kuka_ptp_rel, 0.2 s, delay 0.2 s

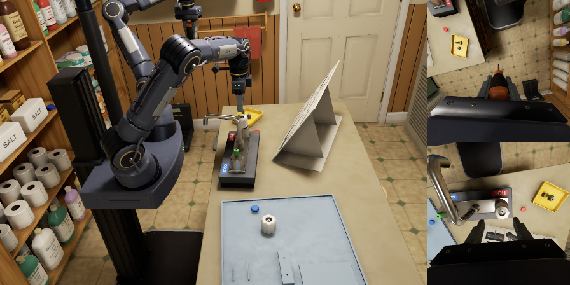R joints -36 50 18 75 -28 74 66, 414 137 215, 0 0 -100, 6 100 0, 62. L joints -23 -28 -38 89 -37 105 45, 189 491 380, 0 -1 -100, -94 34 -1, 29. Torso joints 575. Base. Camera 489 -1052 867, -14 81 -57, 99 10 -10

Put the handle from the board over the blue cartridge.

R: PTP_REL {A1 4.19, A2 -4.70, A3 -0.43, A4 3.81, A5 0.41, A6 -0.26, A7 -4.08}
L: PTP_REL {A1 -0.03, A2 0.02, A3 -0.12, A4 -0.04, A5 0.00, A6 -0.03, A7 -0.07}
L: GRIP(0.1)
